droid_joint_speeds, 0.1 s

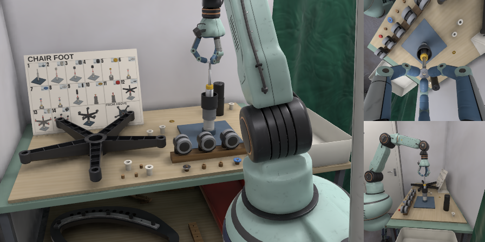R joints 99 24 84 11 73 -26, -70 -523 290, 0 0 -100, 24 -97 0, 19, tips 0 -18 132, 15 8 132, -15 8 132. Torso joints 216. Base. Camera 294 576 581, -21 -89 -40, -97 24 -2

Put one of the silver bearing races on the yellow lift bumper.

[-0.01, 0.01, 0.04, 0.00, -0.04, 0.00, 0.98, 0.000, 0.000, 0.000, 0.000, 0.000, 0.000, 0.000, 0.000, 0.000, 0.000, 0.000, 0.000, 0.00]
